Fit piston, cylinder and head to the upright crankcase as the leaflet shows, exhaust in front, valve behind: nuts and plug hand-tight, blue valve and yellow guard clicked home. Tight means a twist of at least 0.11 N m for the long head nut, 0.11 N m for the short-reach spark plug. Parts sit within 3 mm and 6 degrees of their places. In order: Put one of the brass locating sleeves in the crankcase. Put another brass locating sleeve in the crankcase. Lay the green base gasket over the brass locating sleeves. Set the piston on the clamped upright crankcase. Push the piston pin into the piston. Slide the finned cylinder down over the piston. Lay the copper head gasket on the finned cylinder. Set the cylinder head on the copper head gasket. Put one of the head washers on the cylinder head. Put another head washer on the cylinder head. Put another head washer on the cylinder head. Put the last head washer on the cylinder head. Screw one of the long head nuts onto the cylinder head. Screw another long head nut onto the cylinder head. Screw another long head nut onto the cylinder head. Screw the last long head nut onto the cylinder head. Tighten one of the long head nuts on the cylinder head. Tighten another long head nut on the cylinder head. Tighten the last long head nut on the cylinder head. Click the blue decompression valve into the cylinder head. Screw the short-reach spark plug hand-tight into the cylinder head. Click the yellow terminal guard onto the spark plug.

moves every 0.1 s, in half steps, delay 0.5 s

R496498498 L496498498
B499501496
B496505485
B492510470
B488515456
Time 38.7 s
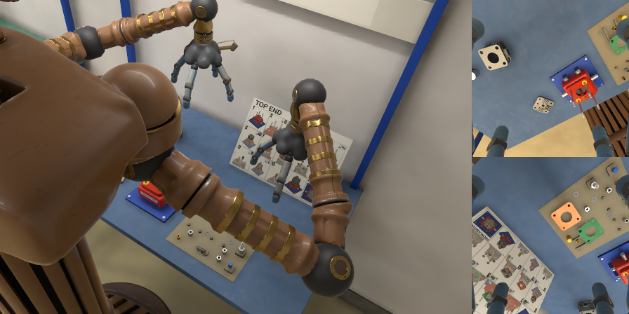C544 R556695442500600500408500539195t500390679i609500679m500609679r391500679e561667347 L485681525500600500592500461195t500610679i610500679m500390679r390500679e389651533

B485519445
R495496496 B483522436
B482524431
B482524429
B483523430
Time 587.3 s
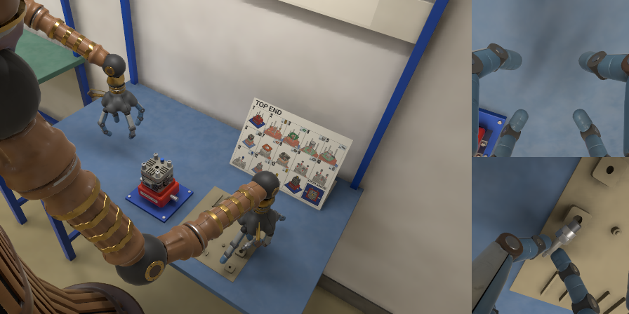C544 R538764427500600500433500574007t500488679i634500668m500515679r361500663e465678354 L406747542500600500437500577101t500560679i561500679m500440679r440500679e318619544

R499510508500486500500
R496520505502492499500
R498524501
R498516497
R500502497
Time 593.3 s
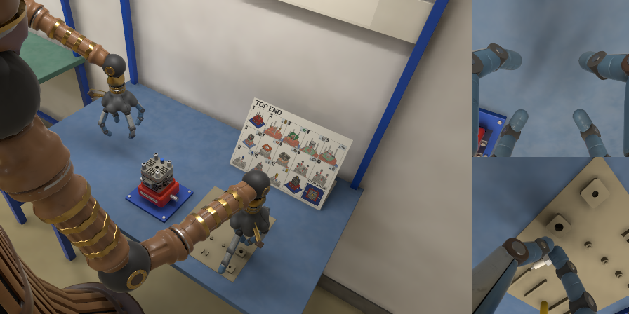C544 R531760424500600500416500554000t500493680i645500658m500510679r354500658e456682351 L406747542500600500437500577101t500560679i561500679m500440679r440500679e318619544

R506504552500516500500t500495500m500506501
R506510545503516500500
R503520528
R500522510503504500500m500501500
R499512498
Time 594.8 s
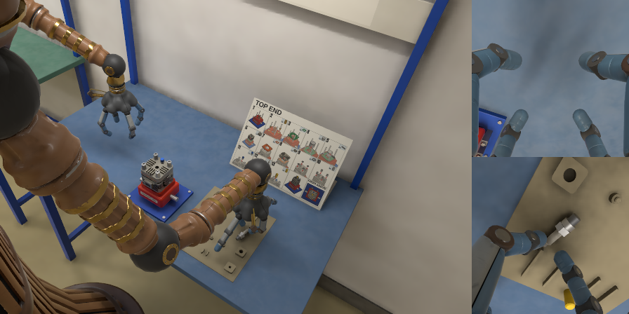C544 R533767442500600500428500569021t500480679i646500657m500520679r354500658e470676360 L406747542500600500437500577101t500560679i561500679m500440679r440500679e318619544

hold
R500500497
hold
hold
hold
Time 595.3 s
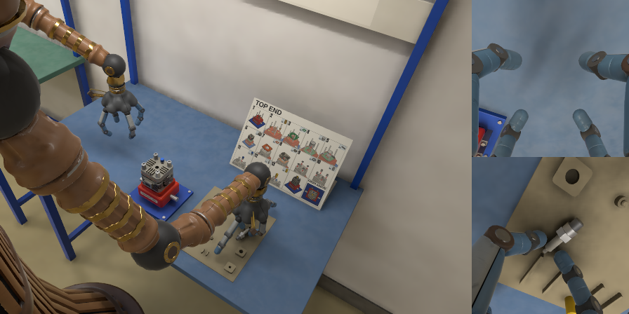C544 R533770442500600500428500569021t500480679i646500657m500520679r354500658e471675361 L406747542500600500437500577101t500560679i561500679m500440679r440500679e318619544

hold
R499500498t500503500m500497500
Rt500505500m500495500
Rt500505500m500495500
R499502496t500505500m500495500
Rt500505500m500495500
Rt500505500m500495500
Rt500502498i498500502m500496497r501500501
R499504496500498500500i496500504r504500503
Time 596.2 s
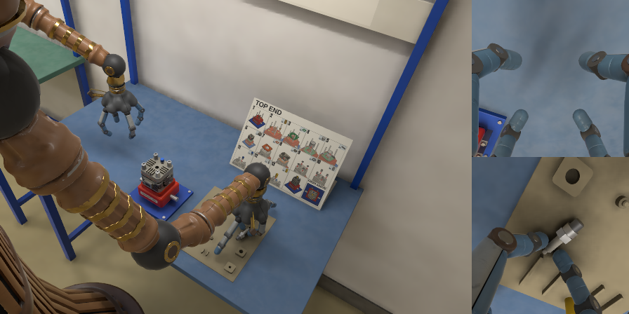C544 R533771442500600500428500569016t500483679i646500657m500518679r354500658e471675361 L406747542500600500437500577101t500560679i561500679m500440679r440500679e318619544

Ri495500504r505500504
R499500498i495500504r505500504
Ri496500503m500497499r507500505
Ri494500504
R499500496
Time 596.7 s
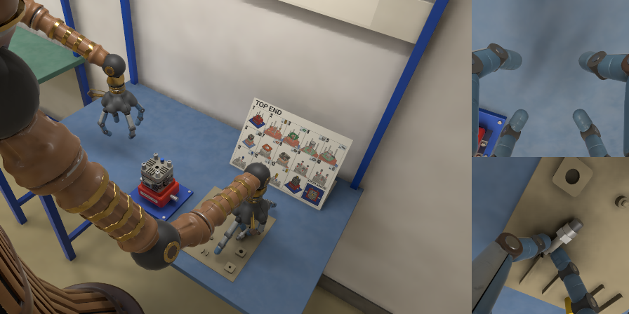C544 R533771442500600500428500569007t500487679i646500658m500514679r354500658e471675361 L406747542500600500437500577101t500560679i561500679m500440679r440500679e318619544

Ri496500503r502500502
hold
R500498497
hold
R499496498i499500501r501500501
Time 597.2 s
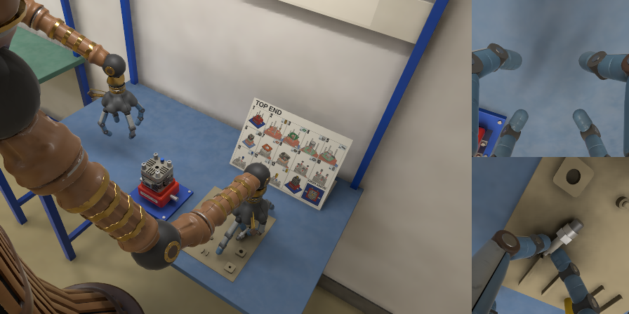C544 R533771442500600500427500569008t500487678i637500664m500514679r364500665e471675361 L406747542500600500437500577101t500560679i561500679m500440679r440500679e318619544

R498492497
R499490496r501500500
R503488490500496500500m500496498r499500499
R507486485500492500500
R510490483500488500500r500501500
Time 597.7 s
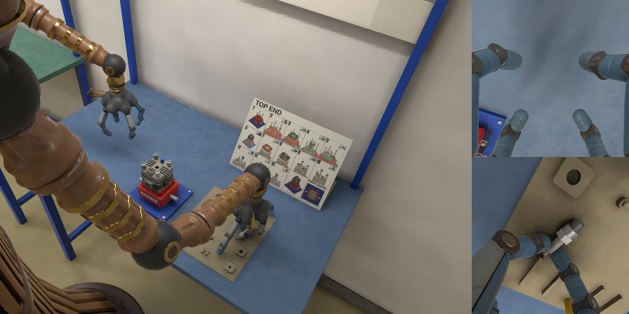C544 R533771442500600500427500569008t500487678i635500666m500514679r365500666e471675361 L406747542500600500437500577101t500560679i561500679m500440679r440500679e318619544

R513498481500484500500
R512500479500484500500
R512500479500484500500
R510502483500486500500
R507506485500490500500
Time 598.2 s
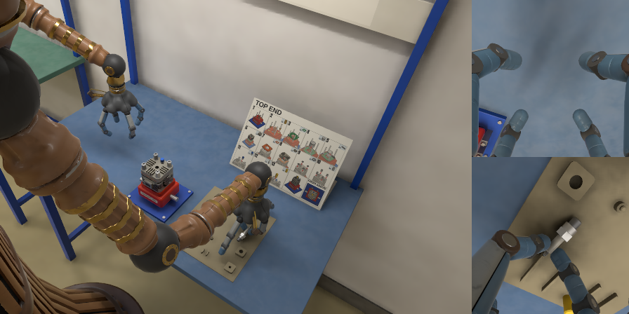C544 R534768440500600500424500565008t500487678i634500667m500514679r365500666e470676360 L406747542500600500437500577101t500560679i561500679m500440679r440500679e318619544

R505504489
hold
hold
hold
R498500497
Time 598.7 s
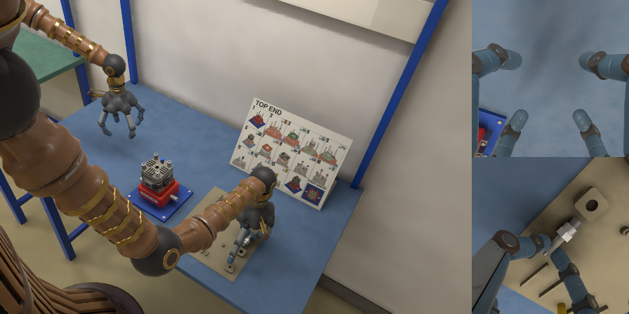C544 R537769436500600500416500554008t500487678i634500667m500514679r366501667e471675358 L406747542500600500437500577101t500560679i561500679m500440679r440500679e318619544

R496500495
R497500492
R496500491
hold
R498500494
R498498494
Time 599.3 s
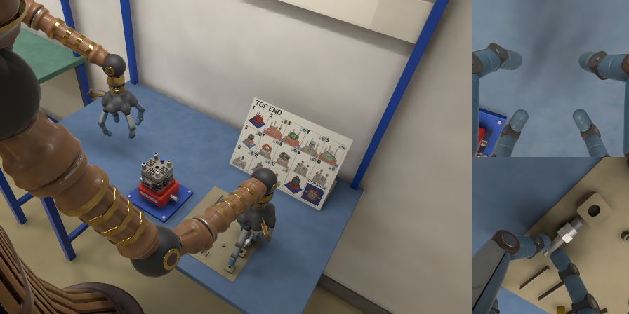C544 R538769435500600500415500553008t500487678i634500667m500514679r366501667e471675357 L406747542500600500437500577101t500560679i561500679m500440679r440500679e318619544

hold
R496496495m502496498r500499500
R498494494
R498492494
R498490494
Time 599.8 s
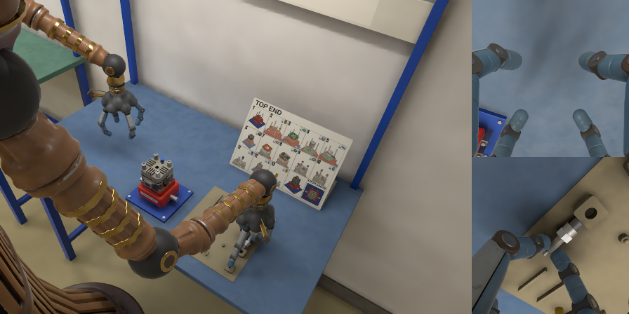C544 R537770434500600500415500553008t500487678i634500667m500514679r366501667e470676357 L406747542500600500437500577101t500560679i561500679m500440679r440500679e318619544

R497488492
R497488492
R495488494
R497488492
R496488491
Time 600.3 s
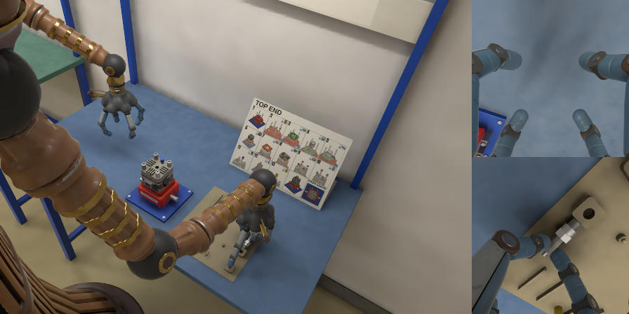C544 R537768434500600500415500553007t500487678i634500667m500514679r366500667e470676356 L406747542500600500437500577101t500560679i561500679m500440679r440500679e318619544

R495488489
R495488489
R496490491500498500500
R497492492
R497494492
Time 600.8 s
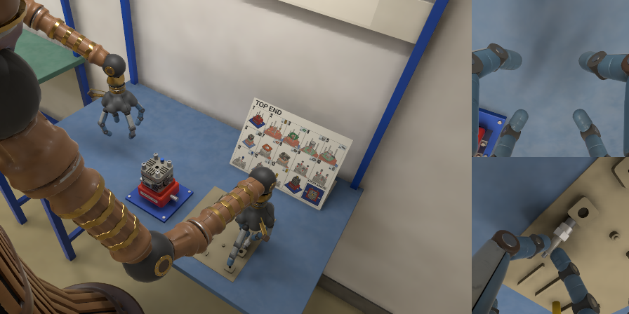C544 R536765433500600500415500553007t500487678i634500667m500513678r366500667e468677355 L406747542500600500437500577101t500560679i561500679m500440679r440500679e318619544

R497496492
hold
R498498497
hold
hold
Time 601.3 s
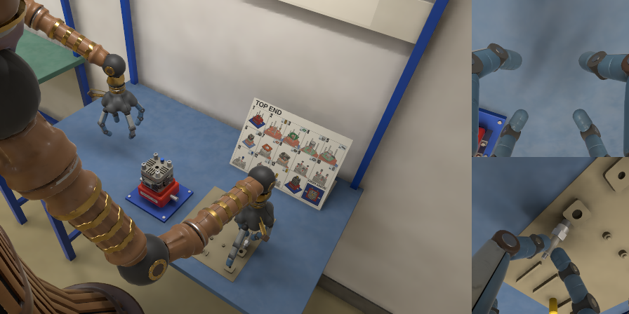C544 R535763431500600500415500552007t500487678i634500667m500513678r366500667e465678354 L406747542500600500437500577101t500560679i561500679m500440679r440500679e318619544

hold
R498498494
R497496492
R497494492
R496494491
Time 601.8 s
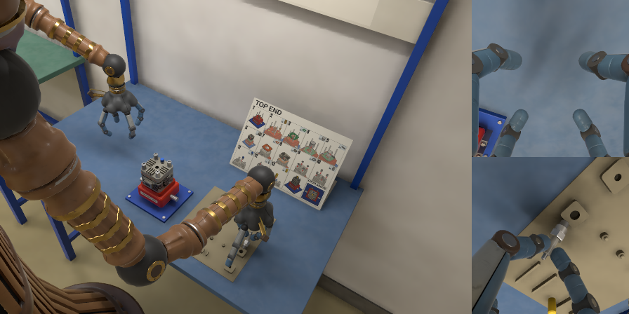C544 R535762430500600500415500552007t500487678i634500667m500513678r366500667e465679353 L406747542500600500437500577101t500560679i561500679m500440679r440500679e318619544

R496496491
R496496491
R497496492
R498496494
hold
